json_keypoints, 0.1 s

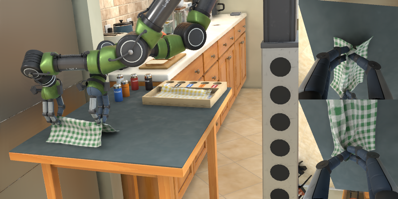R 471 273 77, 0 14 -99, -2 -99 -14, 0, tips 0 -5 143, 12 6 145, -12 7 145. L 645 278 68, 0 1 -100, -3 -100 -1, 0, tips 0 7 143, 12 -7 145, -12 -6 145. Base. Camera -188 1393 525, 37 -88 -29, -93 -36 -9
{"right": {"points": [470.7, 257.1, 196.3, 471.1, 283.3, 78.7, 470.6, 263.4, 76.0], "thumb": [0.0, -5.1, 142.6], "index": [11.5, 5.6, 144.9], "middle": [-11.5, 7.3, 144.7]}, "left": {"points": [644.5, 276.7, 187.7, 644.5, 268.0, 67.6, 645.1, 288.0, 67.8], "thumb": [0.0, 6.6, 143.1], "index": [11.5, -6.6, 144.8], "middle": [-11.5, -6.4, 144.7]}, "base": [0.0, 0.0, 0.000]}

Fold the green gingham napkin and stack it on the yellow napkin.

{"right": {"points": [470.7, 257.2, 198.4, 471.1, 283.3, 80.9, 470.7, 263.5, 78.2], "thumb": [0.0, 4.8, 137.6], "index": [11.5, -2.7, 141.8], "middle": [-11.5, -0.6, 141.5]}, "left": {"points": [643.8, 277.0, 189.5, 643.7, 268.3, 69.4, 644.3, 288.3, 69.6], "thumb": [0.0, -3.1, 138.7], "index": [11.5, 2.3, 140.9], "middle": [-11.5, 1.6, 141.4]}}
